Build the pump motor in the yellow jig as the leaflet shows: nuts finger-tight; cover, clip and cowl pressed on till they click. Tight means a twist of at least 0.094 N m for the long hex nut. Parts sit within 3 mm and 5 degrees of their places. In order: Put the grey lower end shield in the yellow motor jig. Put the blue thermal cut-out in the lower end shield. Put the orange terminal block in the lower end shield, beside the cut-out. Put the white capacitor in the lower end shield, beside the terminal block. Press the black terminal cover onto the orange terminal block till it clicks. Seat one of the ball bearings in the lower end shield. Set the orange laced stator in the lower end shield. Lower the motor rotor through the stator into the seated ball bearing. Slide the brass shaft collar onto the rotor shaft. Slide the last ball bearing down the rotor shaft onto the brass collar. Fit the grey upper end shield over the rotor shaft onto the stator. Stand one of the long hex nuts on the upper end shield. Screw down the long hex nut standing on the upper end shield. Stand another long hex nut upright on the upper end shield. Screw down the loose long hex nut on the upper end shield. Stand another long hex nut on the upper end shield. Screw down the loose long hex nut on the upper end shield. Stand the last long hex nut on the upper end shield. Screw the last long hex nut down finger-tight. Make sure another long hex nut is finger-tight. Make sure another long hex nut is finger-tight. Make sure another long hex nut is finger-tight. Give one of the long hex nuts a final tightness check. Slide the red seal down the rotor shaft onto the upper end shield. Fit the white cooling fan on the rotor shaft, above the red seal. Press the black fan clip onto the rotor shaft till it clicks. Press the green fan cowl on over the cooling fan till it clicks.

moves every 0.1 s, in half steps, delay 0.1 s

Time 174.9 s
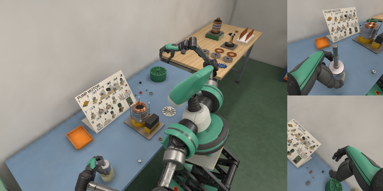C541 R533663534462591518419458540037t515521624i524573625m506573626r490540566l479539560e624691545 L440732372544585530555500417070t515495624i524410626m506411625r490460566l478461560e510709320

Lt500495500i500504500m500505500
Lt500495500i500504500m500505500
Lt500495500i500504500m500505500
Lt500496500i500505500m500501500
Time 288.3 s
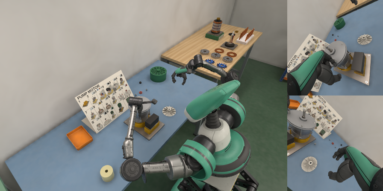C541 R558698508500600500415500552047t515516624i524578626m506578625r490540566l479539559e649697511 L488711449501600501506500400017t515478625i515435625m506456575r490459566l479461560e481694347

L491500509i499492501
L494502513i499490501
L496502515i499490501
L503502516i499490501
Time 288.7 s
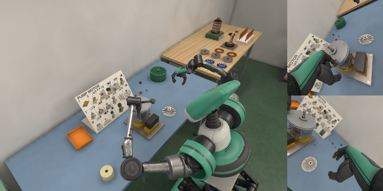C541 R558698508500600500415500552047t515516624i524578626m506578625r490540566l479539559e649697511 L486711450501600501506501400018t515478625i515434625m506456575r490459566l479461560e480694348

L506500513i500492501
L508498511i500497500
L508498509i501501500
L509500507i501505500
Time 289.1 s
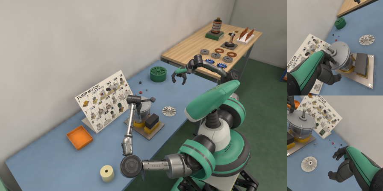C541 R558698508500600500415500552047t515516624i524578626m506578625r490540566l479539559e649697511 L487711453501600500506500400024t515478625i514423626m506456575r490459566l479461560e480694351

L511500504i501505500
hold
Li500505499
Li500505499
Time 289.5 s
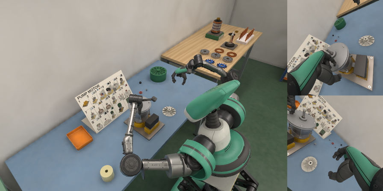C541 R558698508500600500415500552047t515516624i524578626m506578625r490540566l479539559e649697511 L489711454501600500506500400022t515478625i515425626m506456575r490459566l479461560e480694352

Li500506499
hold
Li501507499
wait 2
Li501508499
Li500508498
L501496496
L505496493i500508498
L509496491
L511498490i501509499
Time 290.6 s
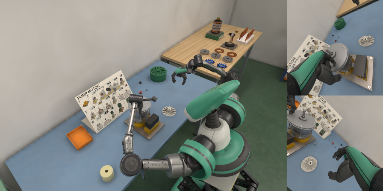C541 R558698508500600500415500552047t515516624i524578626m506578625r490540566l479539559e649697511 L489711454501600500506500400022t515478625i514426625m506456575r490459566l479461560e480694352

L510498488i502510499e502494488
L508498487i502512499
L505500483i502512498
L499498484i501511498
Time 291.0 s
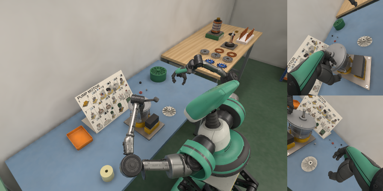C541 R558698508500600500415500552047t515516624i524578626m506578625r490540566l479539559e649697512 L492711453501600500505500400021t515478625i516429626m506456575r490459566l479461560e480693350

L495500485i500507498
L494500487i499501500
L492500489i499496501
L491498493i499493502
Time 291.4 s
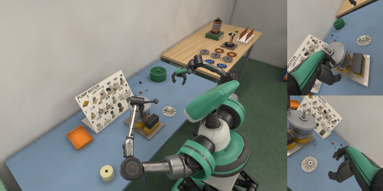C541 R558698508500600500415500552047t515516624i524578626m506578625r490540566l479539559e648697511 L491711450501600500506500400016t515478625i516437624m506456575r490459566l479461560e481693348

L491498495i499493501
L489500498i499492501
L486502500i499492501
L485502505i499492501
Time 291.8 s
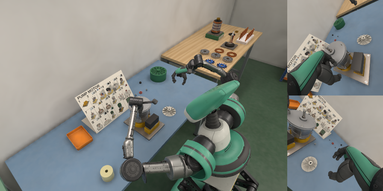C541 R558698508500600500415500552047t515516624i524578626m506578625r490540566l479539559e649697511 L489710449501600501506500400018t515478625i516434625m506456575r490459566l479461560e481694347

L487502508i498491501
L492502511i498491501
L494502513i498490501
L498502514i499491501
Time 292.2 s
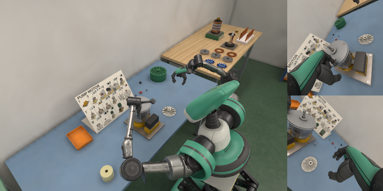C541 R558698508500600500415500552047t515516624i524578626m506578625r490540566l479539559e648697511 L486710450501600501506501400020t515478625i515431625m506456575r490459566l479461560e481694347

L505502515i500493500
L506500513
L508498511i501500500
L509498507i501504500
